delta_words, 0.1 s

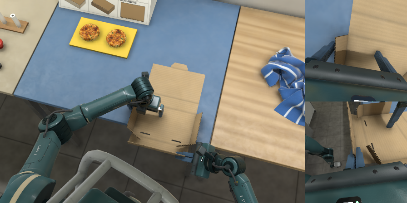R 63 1150 297, -77 56 31, 26 -17 95, 2. L -61 1168 481, 0 100 5, 96 1 -28, 109. Base. Camera 1184, -3 91 40, 100 3 0

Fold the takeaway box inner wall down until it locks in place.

R right 2 down 3 away 5 tipnear 11 tipleft 4 close 2 L left 2 down 12 near 1 tipleft 2 open 1 B500500500
